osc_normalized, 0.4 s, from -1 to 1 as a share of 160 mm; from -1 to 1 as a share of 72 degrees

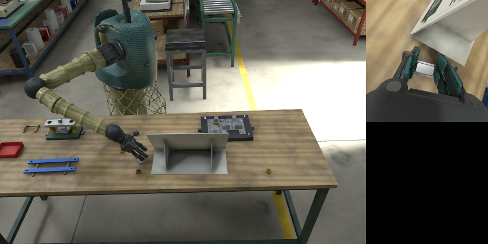R 652 -458 49, 31 46 -83, 83 -56 0, 42. Base. Camera 1708 -1103 1276, -56 52 -64, 71 70 -5

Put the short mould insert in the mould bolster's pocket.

[-0.004, 0.000, 0.075, 0.000, 0.000, 0.000, 0.42, 0.000, 0.000, 0.000]
